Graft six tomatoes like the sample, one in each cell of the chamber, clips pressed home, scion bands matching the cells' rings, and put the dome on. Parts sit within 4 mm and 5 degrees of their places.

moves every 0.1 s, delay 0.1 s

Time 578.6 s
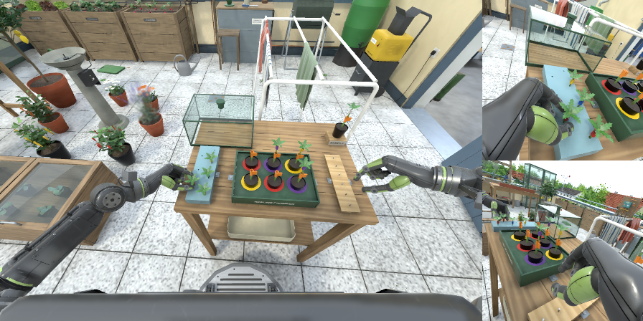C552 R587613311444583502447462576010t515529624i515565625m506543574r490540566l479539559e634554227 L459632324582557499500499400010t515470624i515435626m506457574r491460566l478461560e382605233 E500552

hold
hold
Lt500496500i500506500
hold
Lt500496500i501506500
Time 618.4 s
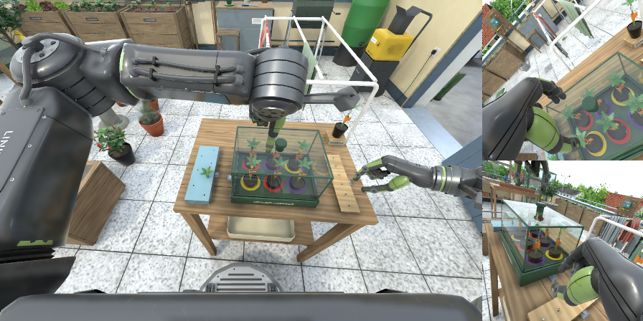C552 R587613311444582502447462576010t515529624i515565625m506543574r490540566l479539559e633554226 L516581327498600505489505401070t515496624i524411625m507410626r490460566l478461559e436537310 E500552

L456500479
L465499483
L474500487
L486500493
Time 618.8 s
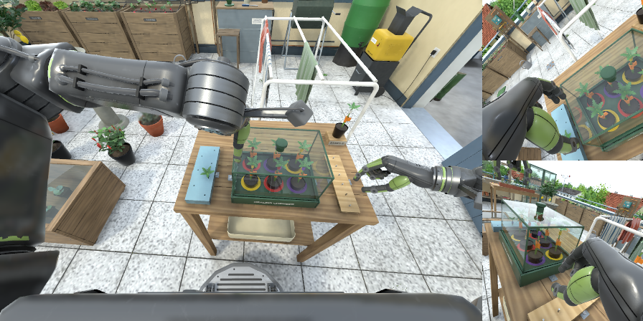C552 R587613311444583502447462576010t515529624i515565625m506543574r490540566l479539559e634554226 L498581319498600505489505401070t515496624i524411625m507410626r490460566l478461559e420536306 E500552

hold
hold
hold
hold
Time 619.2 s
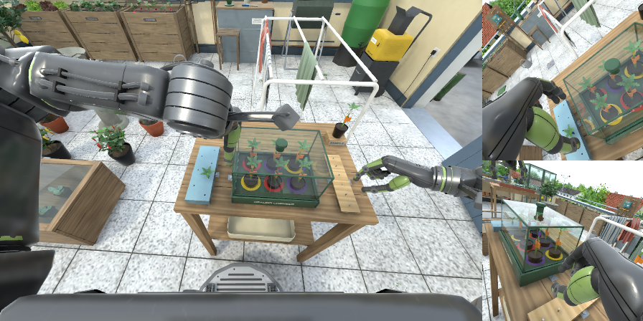C552 R587613311444583502447462576010t515529624i515565625m506543574r490540566l479539559e634554226 L495581317498600505489504401070t515496624i524411625m507410626r490460566l478461559e417537305 E500552

hold
hold
hold
hold
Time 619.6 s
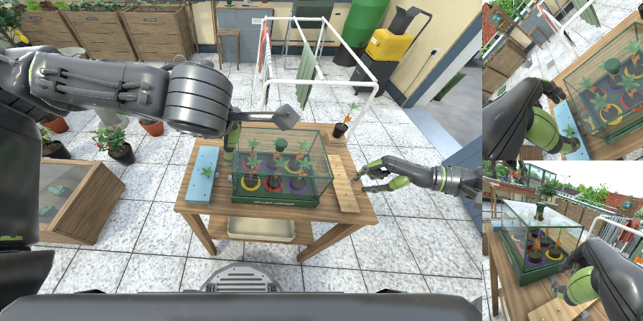C552 R587613311444583502447462576010t515529624i515565625m506543574r490540566l479539559e634554226 L495581317498600505489504401070t515496624i524411625m507410626r490460566l478461559e417537305 E500552

hold
hold
hold
hold
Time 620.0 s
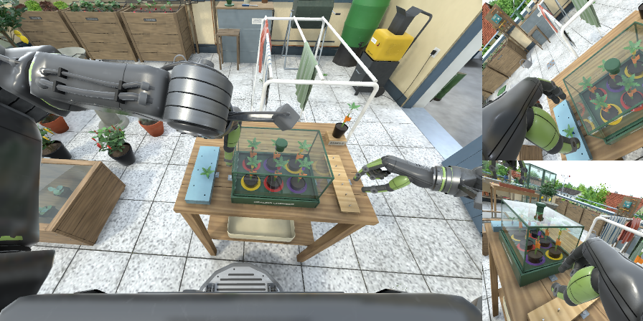C552 R587613311444583502447462576010t515529624i515565625m506543574r490540566l479539559e634554226 L495581318498600505489504401070t515496624i524411625m507410626r490460566l478461559e417537305 E500552

done
